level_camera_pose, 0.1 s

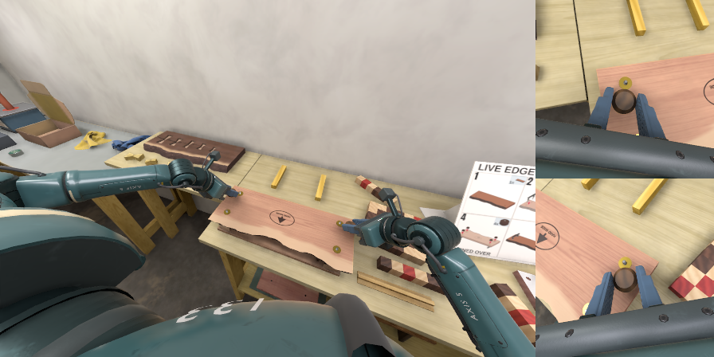R 253 459 311, -29 74 61, 91 1 42, 32. L -132 458 454, 44 77 46, 72 1 -69, 32. Base. Camera 576, 0 66 75, 100 0 0
R563615328471574561591501542032 L467615364544577546572501431032 B500500500

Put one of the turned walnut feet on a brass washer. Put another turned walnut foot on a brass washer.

R562615330471574561591501542027 L468615365544577546572501431027
